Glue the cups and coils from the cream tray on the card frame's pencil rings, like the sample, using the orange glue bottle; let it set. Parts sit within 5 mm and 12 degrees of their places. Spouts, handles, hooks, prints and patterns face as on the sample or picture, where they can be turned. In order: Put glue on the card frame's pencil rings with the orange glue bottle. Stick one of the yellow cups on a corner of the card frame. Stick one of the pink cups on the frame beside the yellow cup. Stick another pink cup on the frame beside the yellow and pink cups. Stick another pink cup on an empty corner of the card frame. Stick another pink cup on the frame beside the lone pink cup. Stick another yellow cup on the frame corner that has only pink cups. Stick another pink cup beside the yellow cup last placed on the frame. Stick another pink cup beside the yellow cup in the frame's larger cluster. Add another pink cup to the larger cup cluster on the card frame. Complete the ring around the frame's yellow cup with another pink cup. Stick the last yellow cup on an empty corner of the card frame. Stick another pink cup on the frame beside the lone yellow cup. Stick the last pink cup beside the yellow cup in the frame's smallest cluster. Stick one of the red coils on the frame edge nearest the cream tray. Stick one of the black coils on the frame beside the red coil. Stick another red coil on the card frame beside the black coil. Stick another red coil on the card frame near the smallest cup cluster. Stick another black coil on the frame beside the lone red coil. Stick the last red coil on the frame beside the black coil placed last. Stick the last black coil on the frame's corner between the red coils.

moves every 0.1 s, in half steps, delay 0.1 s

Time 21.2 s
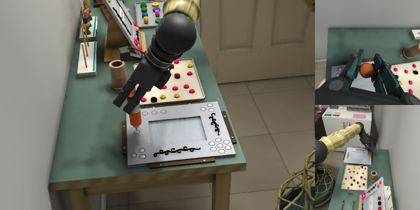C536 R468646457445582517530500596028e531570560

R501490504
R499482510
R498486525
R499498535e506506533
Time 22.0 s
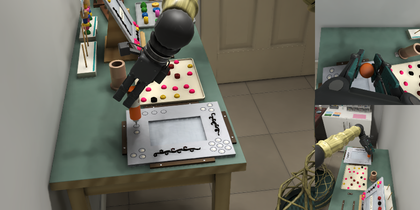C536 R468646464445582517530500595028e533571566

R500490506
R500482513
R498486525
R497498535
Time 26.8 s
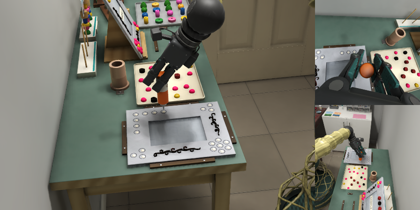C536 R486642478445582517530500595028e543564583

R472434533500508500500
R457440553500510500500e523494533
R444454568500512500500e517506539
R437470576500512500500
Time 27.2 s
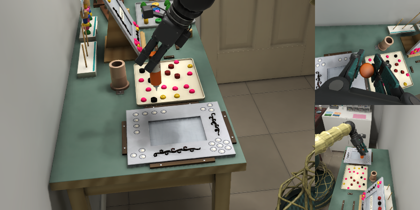C536 R479629487446582521536500593028e548562589

R435480578500512500500
R434484579502512501500
R434486579502512501500
R435490576500512500500
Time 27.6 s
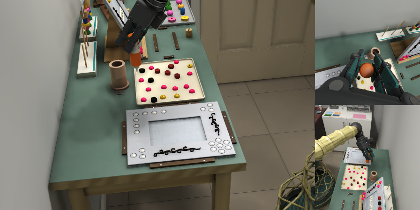C536 R465624504449582525544500590028e550565596

R443498565499512502500
R455508555501512503500
R472516535502510501500
R486518518502506501500e492516506
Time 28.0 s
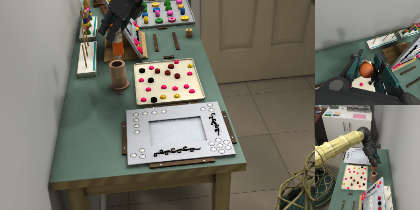C536 R454625517451582530552500585028e550568599

R494512504e492512504
Re497504501
R501500498
hold
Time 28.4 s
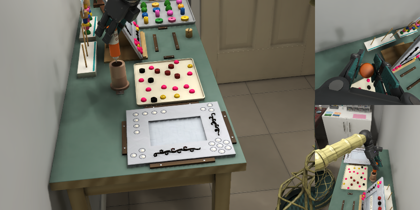C536 R452627519452582531553500585028e549569599

R500502500
R500514500
R500528500
R498542499
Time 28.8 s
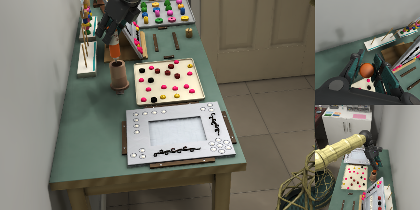C536 R452629519451582531553500585028e548570599

R500548500
R501548498
R501546498
R501538498
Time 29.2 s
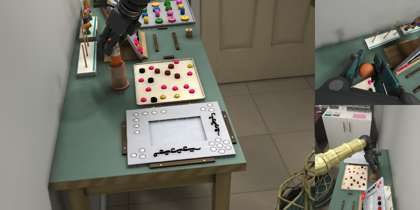C536 R452639519451582531553500585028e546574600

R500526500
R500510500
R500502500498500499516
hold
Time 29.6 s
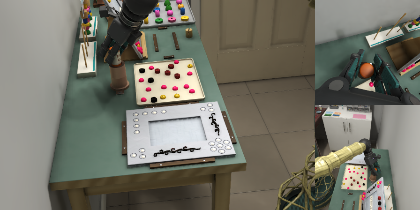C536 R452644519452582531553500585028e545575600

hold
hold
hold
hold
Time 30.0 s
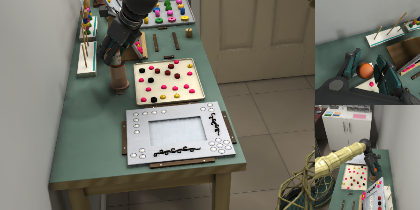C536 R452644519452582530553500585044e545575600

R508490496
R514478490
R524460485
R534450480
R554462471e514476496
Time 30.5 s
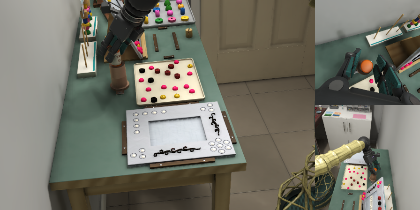C536 R456638517452582530553500585044e548571599

R571482462499502497495e511482497
R580512461497502495500e505492497
R583536464496502492491
R585550467495502490500
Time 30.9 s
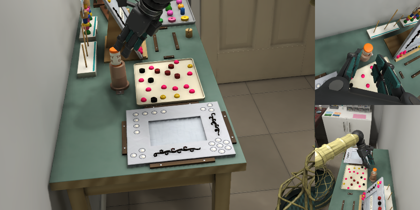C536 R471637509453583530554500584036e549568599

R582552468495500490496
R580556467495500490500
R575560470495502490495
R559562475493502489500e482526498
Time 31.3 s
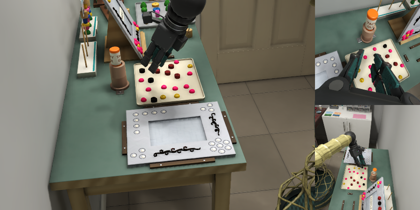C536 R488648502459587527554500584027e548570598

R544558483492502491500e480530502
R526546492496502492500e484526503
R512532495497500495500e489518501
R503518497
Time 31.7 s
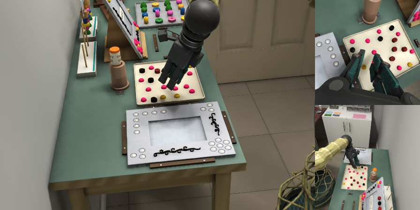C536 R496659499464590524555500583025e544575598

hold
hold
hold
R500508500
R500516500
